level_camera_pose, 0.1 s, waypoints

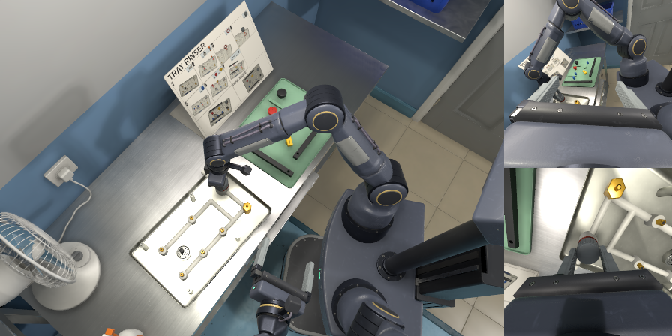R -74 1126 438, 1 100 -1, -19 0 -98, 44. L 101 840 145, 28 34 90, 86 34 -39, 110. Camera 1217, 2 92 40, 100 -2 0
R481782360501600499481500402044 L525710286528534590586534461110

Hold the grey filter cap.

R481782360500600500430500429034
